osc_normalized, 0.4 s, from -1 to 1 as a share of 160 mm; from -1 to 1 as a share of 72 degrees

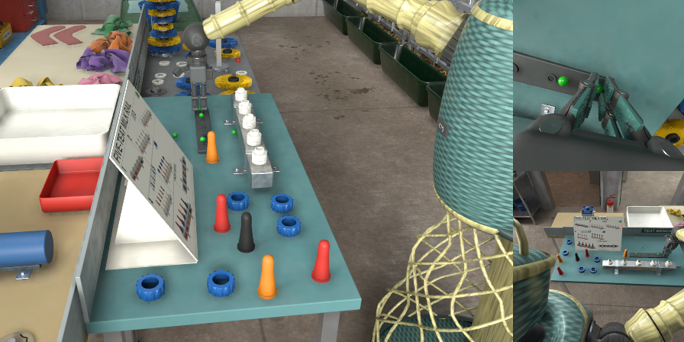R 813 -589 36, 0 0 -100, 13 -99 0, 12. Base. Camera 639 1053 717, -1 -87 -50, -100 1 2

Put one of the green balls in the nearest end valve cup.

[-0.113, 0.010, 0.272, 0.000, 0.000, 0.000, 0.85, 0.000, 0.000, 0.000]
